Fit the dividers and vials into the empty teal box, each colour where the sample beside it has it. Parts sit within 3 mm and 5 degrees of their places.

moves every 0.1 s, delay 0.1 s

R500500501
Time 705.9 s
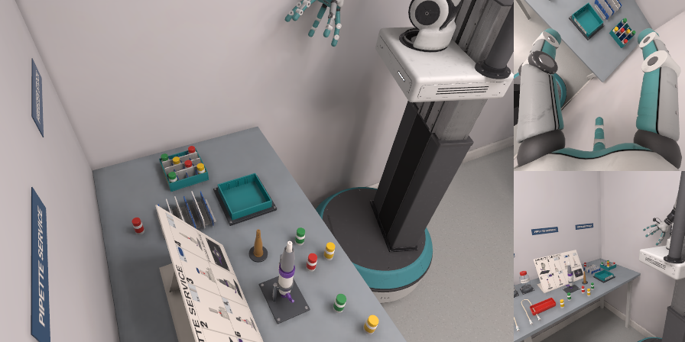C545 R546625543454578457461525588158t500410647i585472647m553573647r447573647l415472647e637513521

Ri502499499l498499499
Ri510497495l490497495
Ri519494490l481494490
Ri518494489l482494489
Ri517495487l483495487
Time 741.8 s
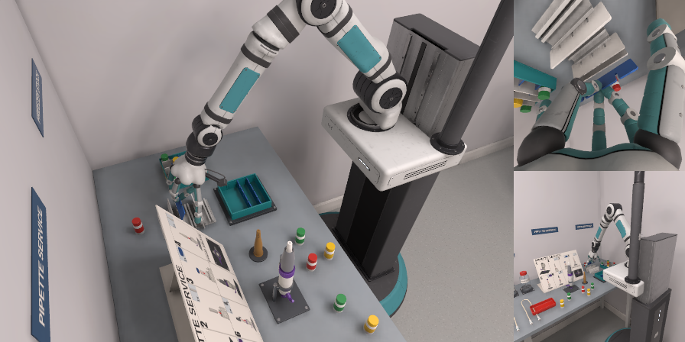C545 R448704435452587486421450465001t500493646i593470643m506507647r494507648l407470643e537567463

R553501525501500497500
R550502523506500484500
R544503521509500474500
R537505518507500469500
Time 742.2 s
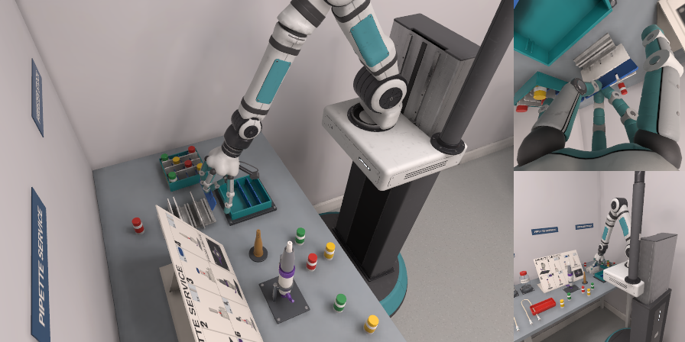C545 R468705444457590488418456464001t500493646i590471645m506507647r494507648l410471645e545561466

R529507514504499470500
R519512509502499479500
R510514505500500488500
R505509503500500494500
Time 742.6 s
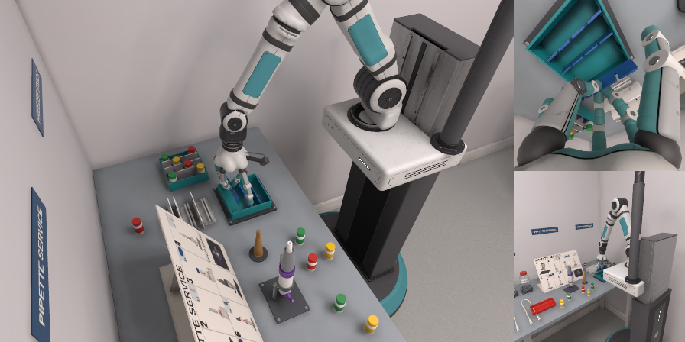C545 R482710450497600494408495461001t500493646i589471645m506507647r494507648l410471645e540564467

hold
hold
hold
hold
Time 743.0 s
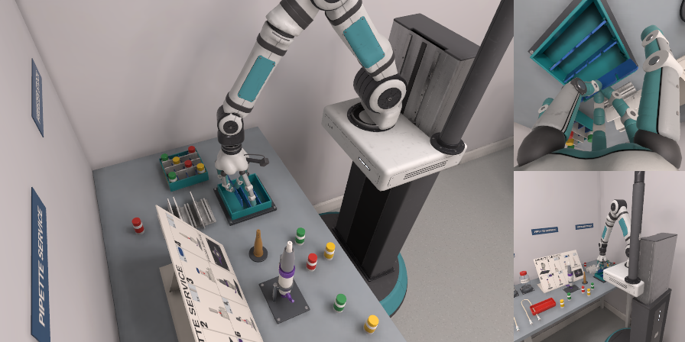C545 R483711450500600494408498461001t500493646i589471645m506507647r494507648l410471645e539565467

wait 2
Rm492492493
hold
R500500500499500501500
R500502500499501502500
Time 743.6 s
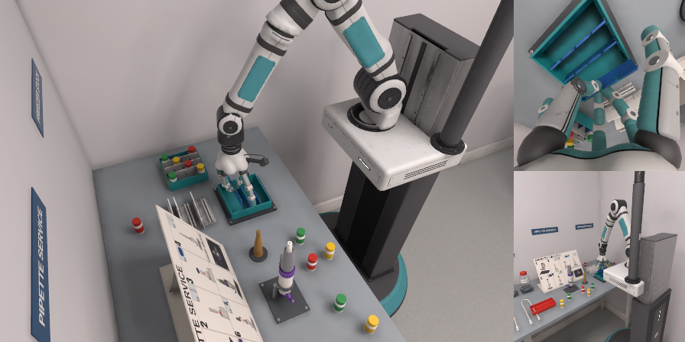C545 R483712450500600493408497461001t500493646i589471645m506507647r494507648l410471645e539565467

R501503501499502502500
R501503501
R500503501
R500504501
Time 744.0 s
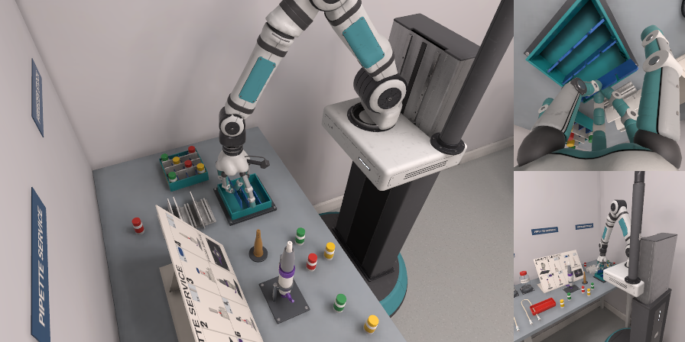C545 R483713450498600493407495463001t500493646i589471645m506507647r494507648l410471645e538565467

hold
R500501502
R500500503
hold
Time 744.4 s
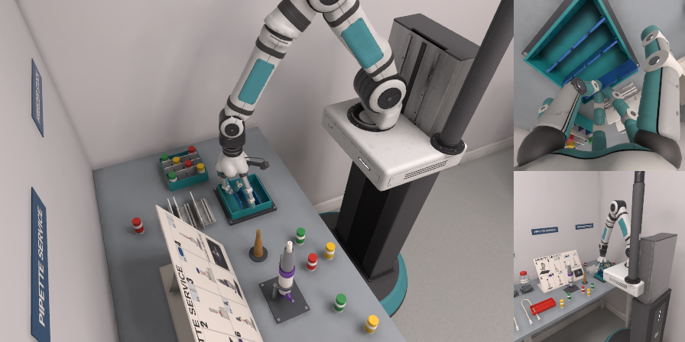C545 R483714451498600493407495463001t500493646i589471645m506507647r494507648l410471645e538566467

R500500501501500501500
R501501500503500501500
R501501499503500501500
R501501499503500502500
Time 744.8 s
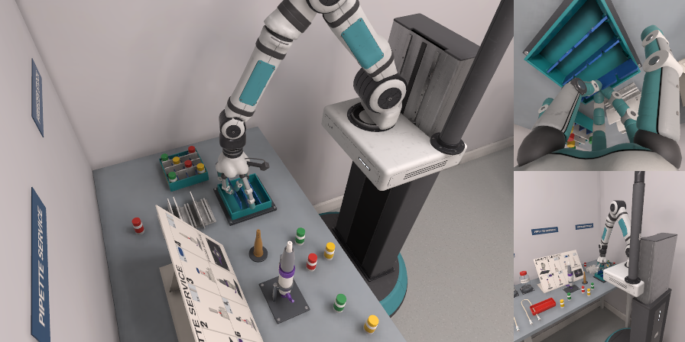C545 R483715451497600495407495463001t500493646i589471645m506507647r494507648l410471645e538566466

R501502500503500502500
R501503500
R501503501m492493494r507493494
R501503501
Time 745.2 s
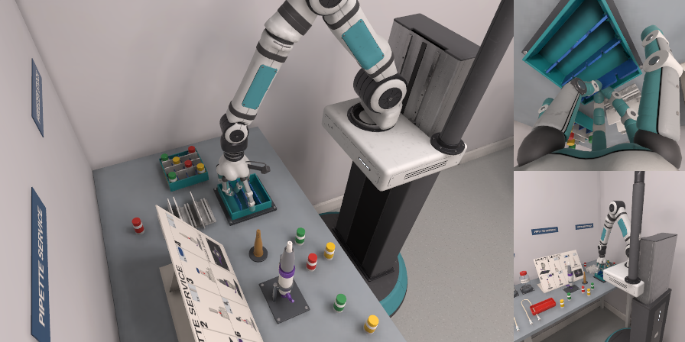C545 R483716450495600499407495463001t500493646i589471645m506507647r494507648l410471645e537566465

R501502501
Rm494493495
hold
hold
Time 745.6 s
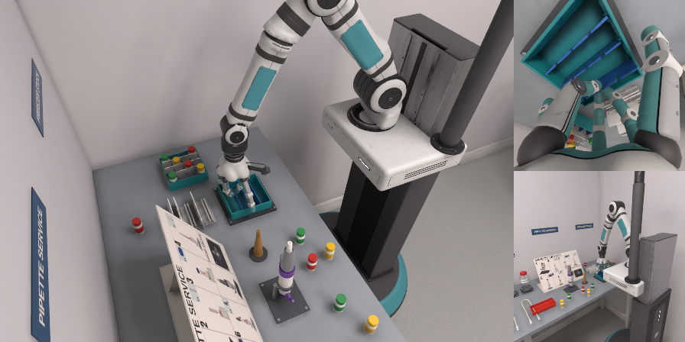C545 R483717450495600498407495463001t500493646i589471645m506507647r494507647l410471645e537567465

R500502501
R501504501
R501506500m493492494
R501507500
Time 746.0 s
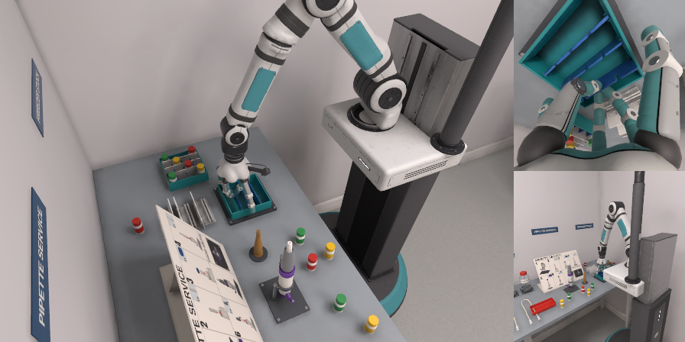C545 R483719450495600498407495463001t500493646i589471645m506507647r494507647l410471645e535568464

R500507501
R500506501
R500505501
R501504501m492492494r507493495
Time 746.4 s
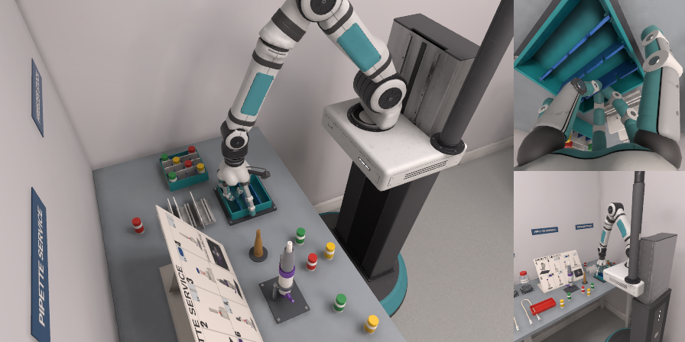C545 R483722450495600498407495463001t500493646i589471645m506507647r494507647l410471645e533569464

R501503501
hold
R500500501
hold
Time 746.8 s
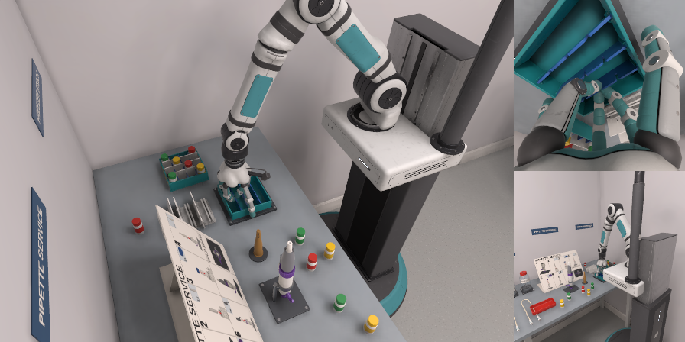C545 R483723450495600498407495463001t500493646i589471645m506507647r494507648l410471645e532570463

Rm491492493
hold
Rt500505497m493494495r505495496
Rt500502499m498498499r502498499
Rt500499500m501500500r500501500
Rm500501500
Rt500499500m500501500r500501500
Rt500499500r499501500
Rt500497499m501502499r499502499
hold
Rt500498500i504499498l496499498
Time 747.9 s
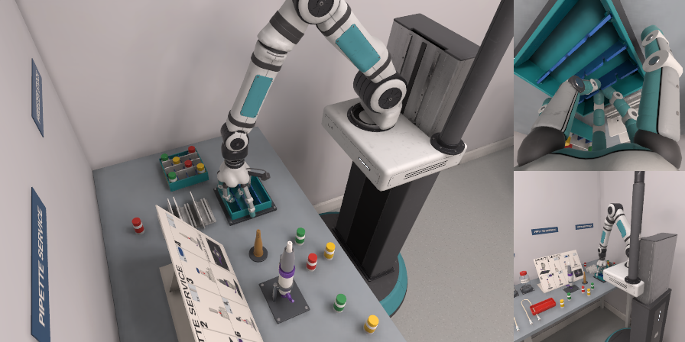C545 R483723450495600498407495463008t500489645i589471645m508510647r492510647l410471645e532571464

Ri513496492l488496493
Ri518494489l487496492
Rt500500501i515495490r501500500l487496492
R501497500i511496492m499500500l490497493
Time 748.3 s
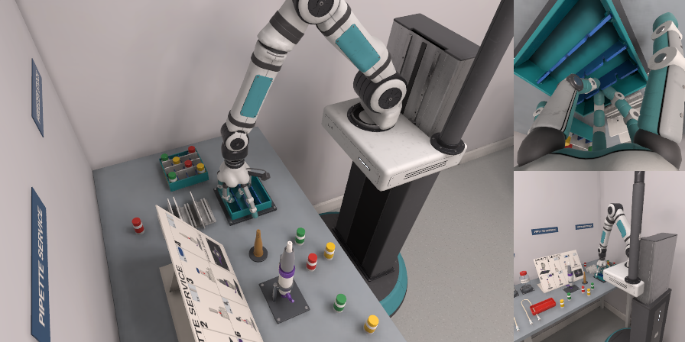C545 R483723450495600498407495463010t500488646i604466637m508510647r492511647l399467638e532571464

R501487500l491497493
R500475500l494498495
R494463497501500500500i504499496
R486457492l498499498
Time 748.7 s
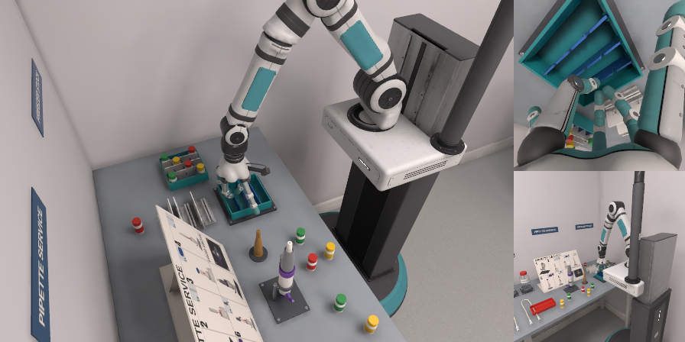C545 R482713450495600499407495463009t500488647i609465632m508510647r492511647l388464630e539565465

R472465482503499499500t500499500i504499496
R459478474504499499500
R454491471504500499500
R457500474504500499500
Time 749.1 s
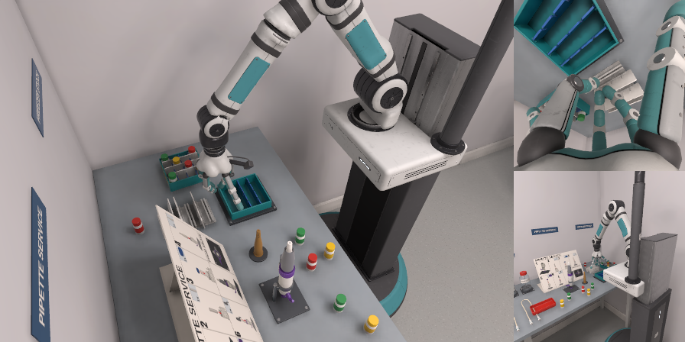C545 R468702441496600503408498462010t500487647i610465632m508510647r492511647l388463630e539566462

R472510483503499500500
R488516492
R497513499
R499508501
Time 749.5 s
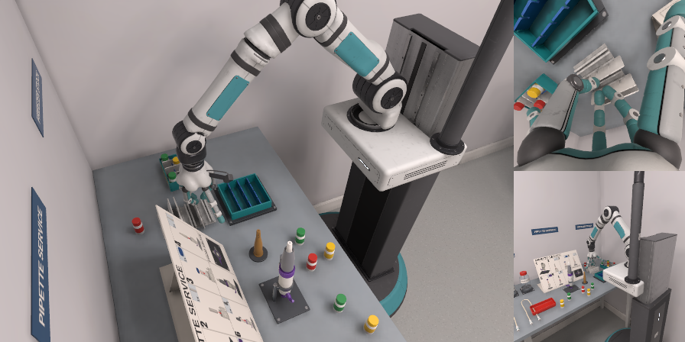C545 R457708435497600507408500461010t500487647i610465632m508510647r492511647l388463630e530575456

R501504501500500500500
R501501501
hold
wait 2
R498507500
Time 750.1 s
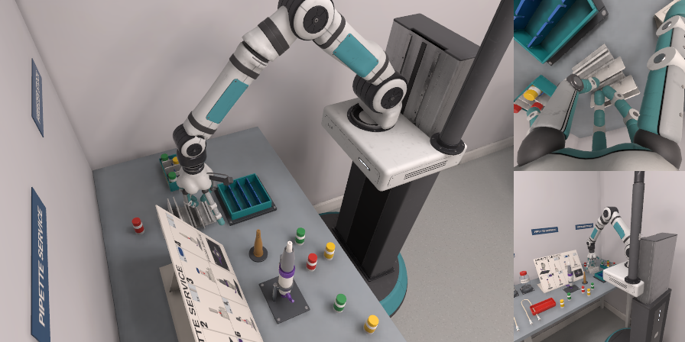C545 R457709435497600507408500461010t500487647i610465632m508510647r492511647l388463630e528576456

R495515498
R496518498
R497515499
R499512500
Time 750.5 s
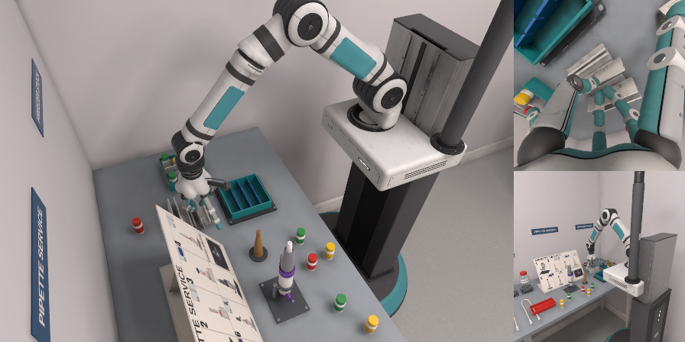C545 R455715434497600507408500461010t500487647i610465632m508510647r492511647l388463630e525580455

R500509501t500502500i503499497m499498500r502497500
R501505501t500505500m497495500r504495500
Rt500505500m496495499r504494499
Rt500505500m495494501r505493501
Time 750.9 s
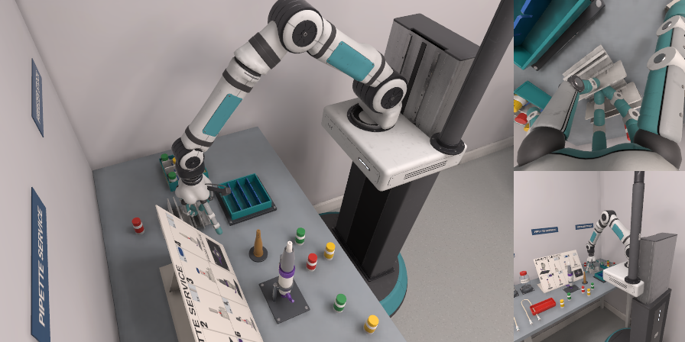C545 R455719434497600507408500461006t500489647i610465632m507509648r493509648l388463630e523583454

Rt500502498m495495500r505495499
Rt500505496i501499498m495495495r505495494l501500501
R500497501t500508494i498500502m494493491r507492490l504501504
R500486501t500510494i495501504m493494492r507493490l507503506
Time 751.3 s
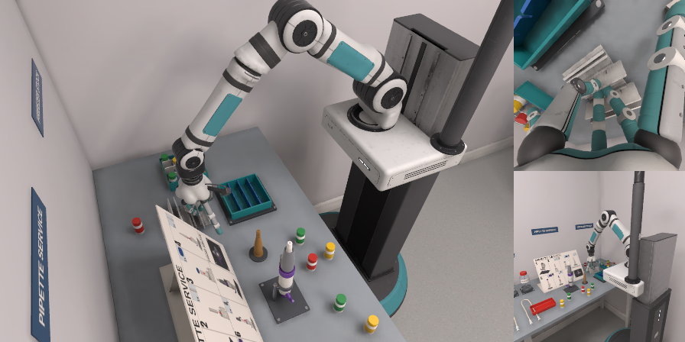C545 R455719434497600507408500461001t500491646i609465633m507506649r494506650l388464630e523583454

R501473502500501501500t500508496i495502504l507503506
R504462504498504503500i495502504r506492494l506502505
R507459506495508505500t500506497i494502504l506502505
R511471511490515509500i494502504m494492494l506502504
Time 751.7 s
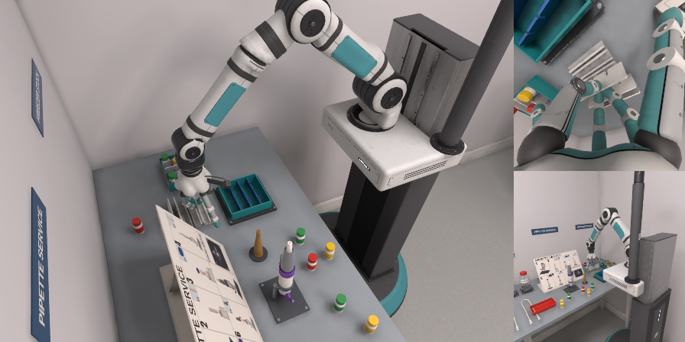C545 R456709434495600506407498464001t500493646i604466637m506507647r494507648l395466636e528576456

R515488516486522512500
R518496518486525513500i495502503
R519499518488527513500m493492494l504501502
R520500518489528510500i496501502l505501503
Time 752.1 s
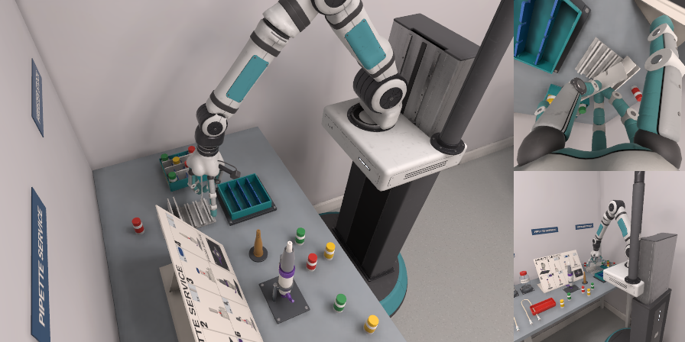C545 R461701440477597493403477495001t500493646i597468641m506507647r494507648l401468640e541564464

R521500519489529506500i496501502l505501503
R520501520489530500500l504501502
R520501519491530495500i497501502
R518501518493529491500
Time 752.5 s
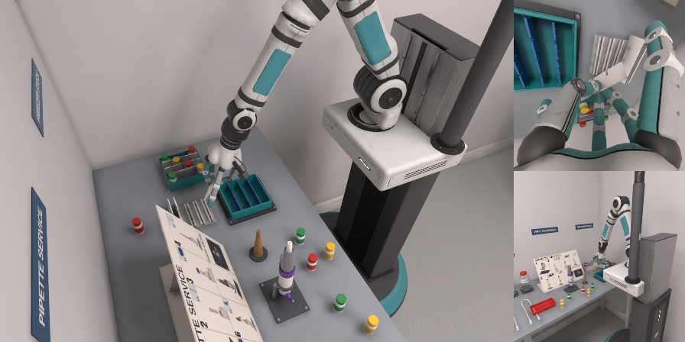C545 R471702448465593491416473547001t500493646i593470644m506507647r494507648l407470644e549559468

R518501518495528487500r507493495l502501501
R516501517499527483500
R513501515503525480500i501500499l502501501
R511504512506521479500t500507496r507492494l502501501
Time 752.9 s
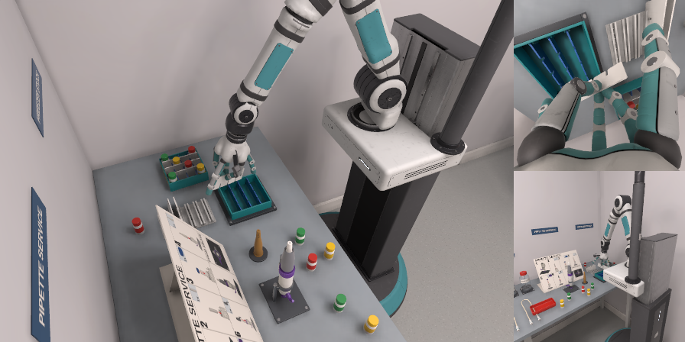C545 R479702456483599498440491580001t500493646i591470645m506507647r494507648l409470645e548559470

R510508510508518479500
R507513507506513485500i498500500r507491494
R504515504503507492500
R502509503
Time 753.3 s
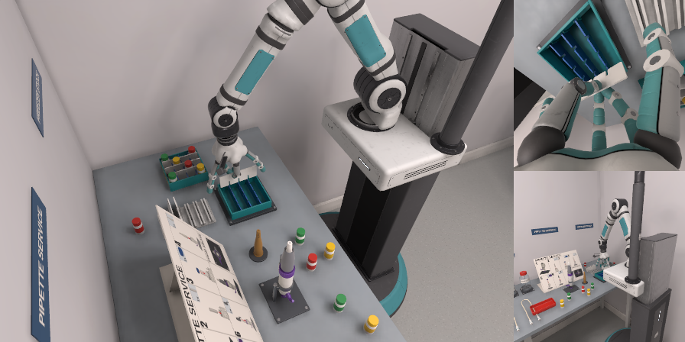C545 R483706459509599507459497591001t500493646i591471644m506507647r494507648l410471645e540564468

R501502502501500499500
R501499501
R501499500500500500500
Ri500500501r508492493
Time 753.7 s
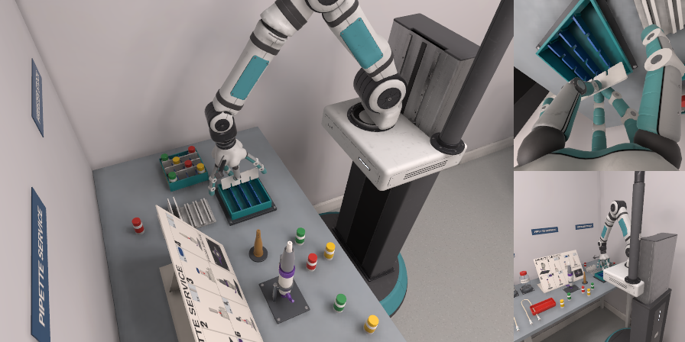C545 R484709460512599508461497592001t500493646i589471645m506507647r494507648l411471645e537566467

hold
hold
hold
Rt500506496m494492494
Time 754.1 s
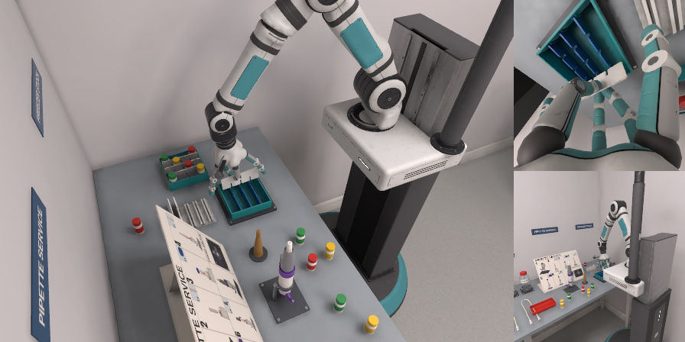C545 R484709460512599508461497592001t500493646i590471645m506507647r494507648l411471645e537566467

hold
R500501500502500501500
R500502499504500502500
R501503499503500501500
R501504500
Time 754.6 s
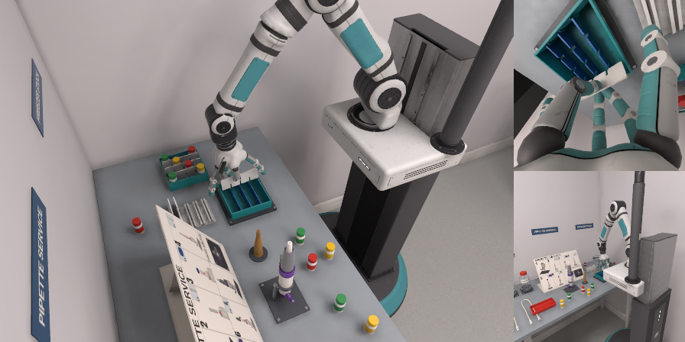C545 R483709459510599512461493592001t500493645i589471645m507507647r494507647l411471645e537567466

R500504501
R500503501
Rt500506497i500500499r509492493
R500500500
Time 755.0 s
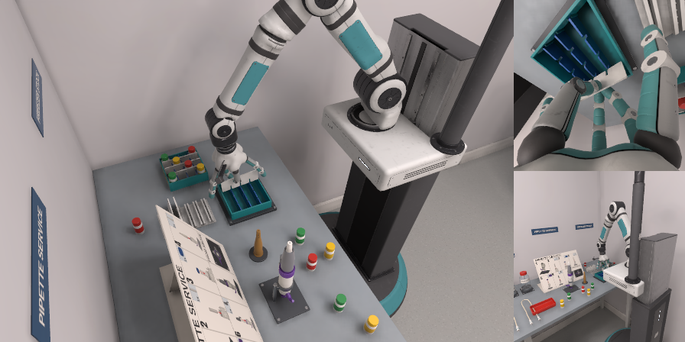C545 R483711459511599512461493592001t500493645i589471645m507507647r494507647l411471645e536567466

R499500500
R499500500m493493495r506492494
R500500501500500502500
R502501501499500503500
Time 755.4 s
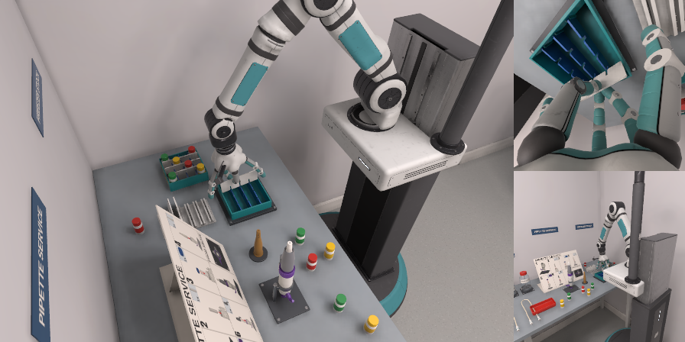C545 R483712459511599512461493592001t500492646i589471645m507507647r495507647l411471645e535568466

R503501501498500504500i500500501
R502501501498500504500r507492494
R502501502
R501501502
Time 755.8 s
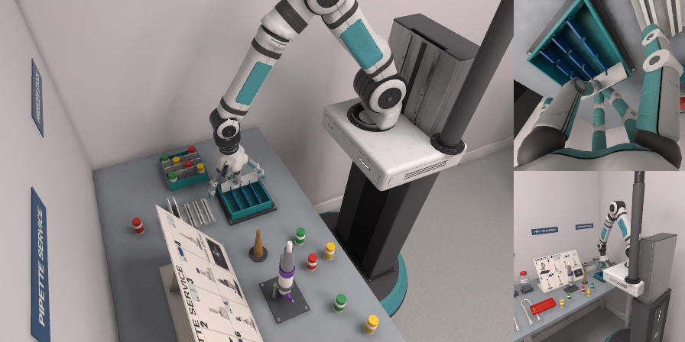C545 R483713459505599510461493592001t500492646i590470645m506507647r494507647l411471645e537566466

R501501501
hold
hold
R501502501
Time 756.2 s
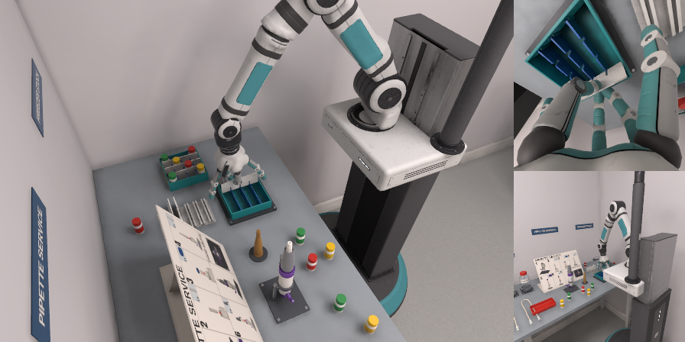C545 R484713459505599510461493592001t500492646i589471645m506507647r494507647l411471645e537567466

R501504501
R500504501
R500504501
R501504501
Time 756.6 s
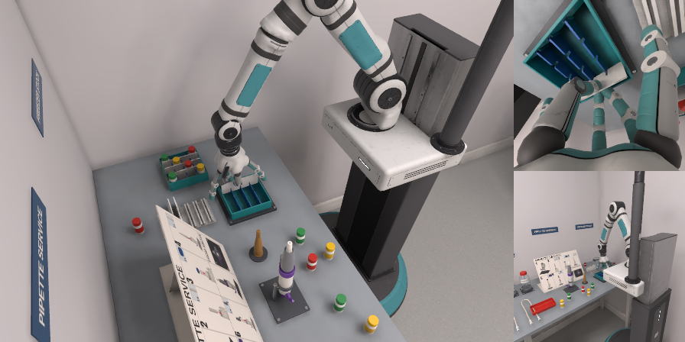C545 R484715459505599510461493592001t500492646i589471645m506507647r494507647l411471645e536567466

R501504501
R501505501
R501507500
R500507500t500505497i501500499m493492494r508492493
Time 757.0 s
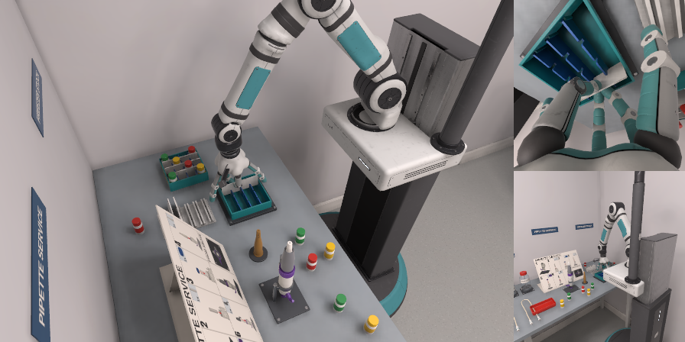C545 R484717459505599510461493592001t500492646i589471645m506507647r494507647l411471645e534569465

R500506501
R501504501i500500499m494493495r507492494
R500502501t500506497i499500500
hold
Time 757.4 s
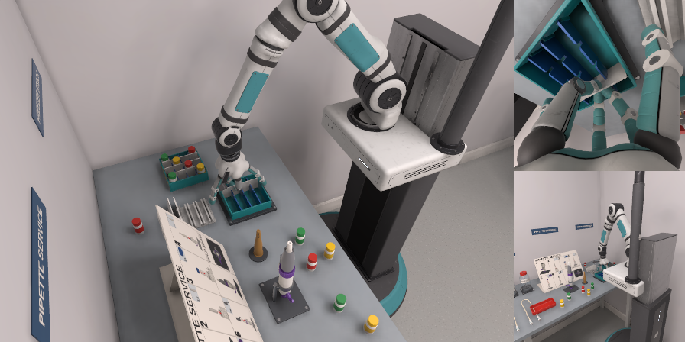C545 R484720459505599510461493592001t500492646i589471645m506507647r494507647l411471645e532571465

hold
Rt500505497
hold
Rt500504498m495495496r505494496
Rt500501500m498498499r502498499
Rt500499500m501500500r500501500
Rm501501500
Rt500499499r500501499
Rm500501499r500501499
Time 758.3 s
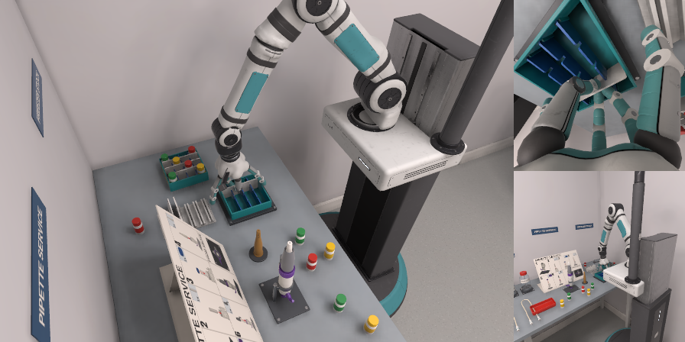C545 R484720459505599510461493592005t500490646i589471645m508508648r493508648l411471645e532571465

Rt500498500m501502500r499502500
hold
Ri504499498r499502500l496499498
Rm501501500
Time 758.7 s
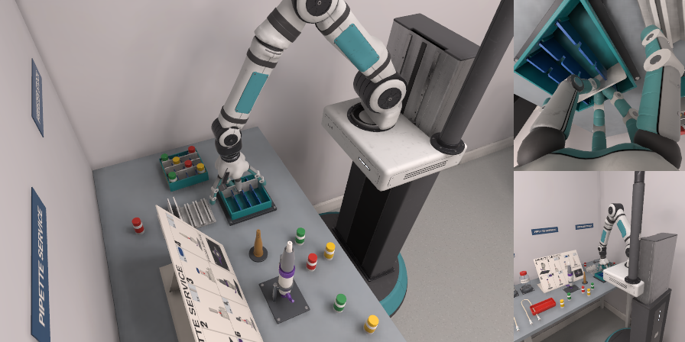C545 R484720459505599510461493592008t500489646i589471645m508509647r492510648l411471645e532571465

R501497501i504499498
R501486501t500501500l498499499
R500475500499501502500t500500501i508497495m500501500l492497495
R496470498495506508500i514496492m499500500l487496492
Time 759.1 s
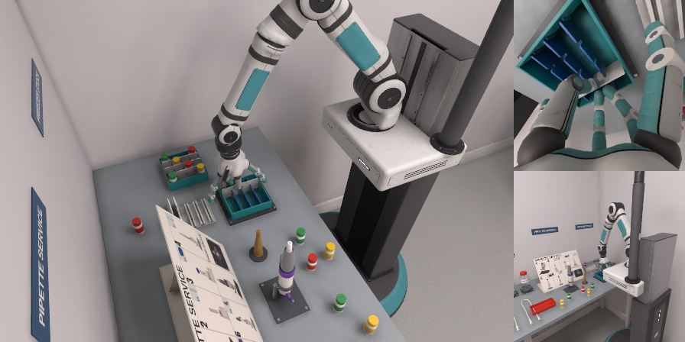C545 R483716459505599510461493592009t500489646i593470643m509510647r492511647l406470643e534569465

R491472495491512514500t500499500i514496491r501499499l487496491
R486480493488517519500t500499500i511497492l490496492
R482489491487519522500l496498496
R480493489487522520500i506498494l497499497
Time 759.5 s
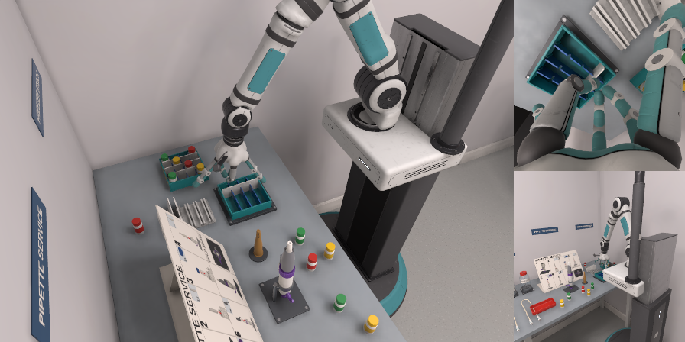C545 R476706456477597496486501599009t500488646i609465633m508510647r492510647l394465635e546560469

R478493488486524517500i504499496
R475494486485526513500i504499496l496499497
R473495486484526509500
R476496487487523503500l495498496
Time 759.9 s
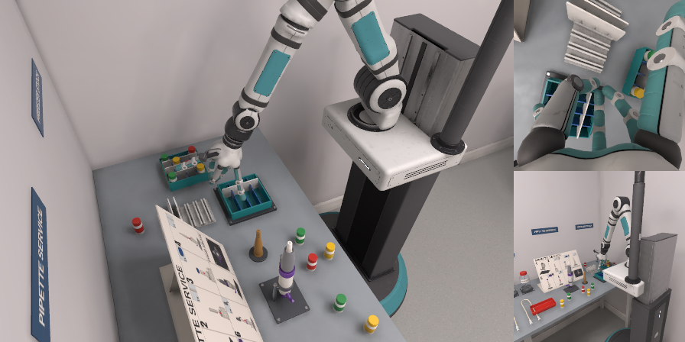C545 R464703450454588490523522595009t500488647i610465632m508510647r492510647l393465635e545561468

R480496488489518498500l496499497
R482497489490517496500l496499496
R479496489492519492500l497499497
R476497488494521486500l496499496
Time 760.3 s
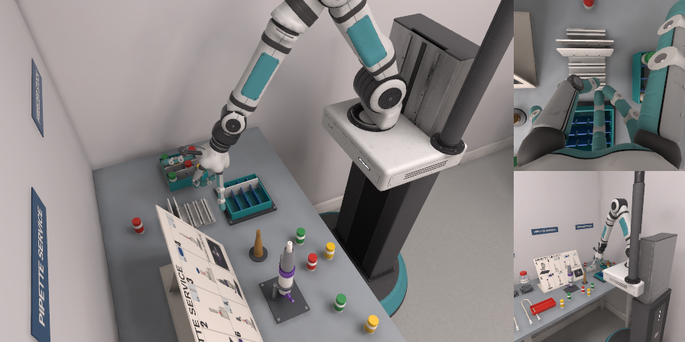C545 R456702445457589489548534581009t500488647i611464631m508510647r492510647l390465632e541564466

R471497487495526481500l496499496
R472498488496525478500
R477500489496522477500
R480503491494519476500l498499498
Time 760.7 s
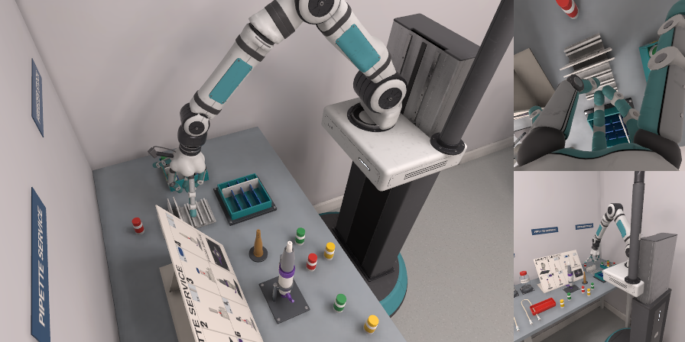C545 R444702439484599493582517554009t500488647i611464631m508510647r492510647l390464632e529574463

R484507493493514479500
R489513496494509486500l496499496
R495514498496505493500l497499497
R499510500498502497500l497499497
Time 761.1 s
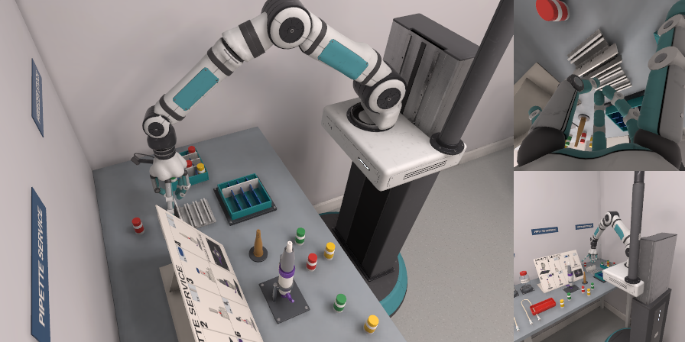C545 R439708437506599485592500539009t500488647i611464631m508510647r492510647l389464631e517587463

R501505501
hold
R501500500
hold
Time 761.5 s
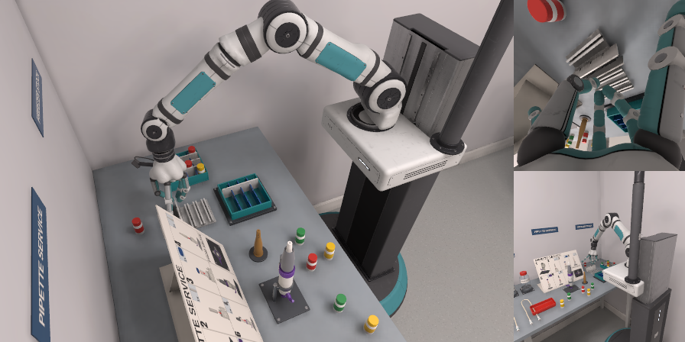C545 R439709437506599485592500539009t500488647i611464631m508510647r492510647l389464631e517588463

hold
R501500501
hold
hold
hold
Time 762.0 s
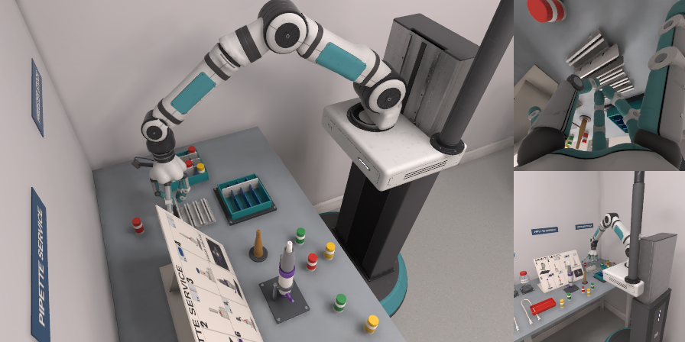C545 R439709437506599485592500539009t500488647i611464631m508510647r492510647l389464631e516588463

R501507500
R501515500
R500517500
R500515501
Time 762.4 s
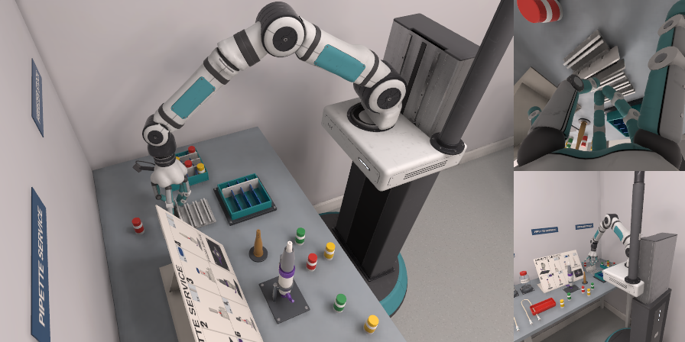C545 R439715436506599485592500539009t500488647i611464631m508510647r492510647l389464631e515591463

R501512501
R501509501t500502500i502499498m498498499r501499500l498499498
Rt500505500m496495499r503496500
Rt500505500m496496500
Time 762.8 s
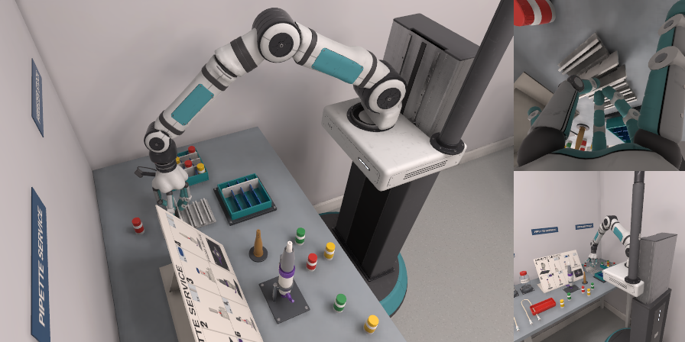C545 R439719436506599485592500539007t500489647i611464631m507509647r493510647l388464630e513593462

Rt500505500m496495501r504496500
Rt500501499m498498499r504496501
R501500500t500505497i501500499m496496496r504496497l501500500
Rt500508495i498500502m495494494r505494494l503501503
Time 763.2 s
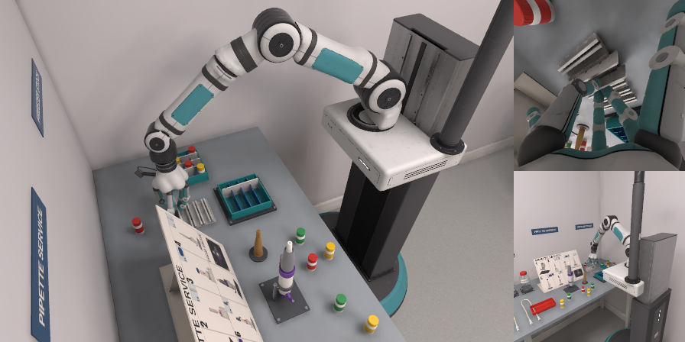C545 R439719437506599485592500539003t500491648i611464631m507508649r493507649l387463629e513593462

Rt500510494i494502505m493493493r506493492l507502506
Ri493502506r506494494l507502506
Ri494502505m493492495r507493495l507502505
R500496501i494502505l505502504
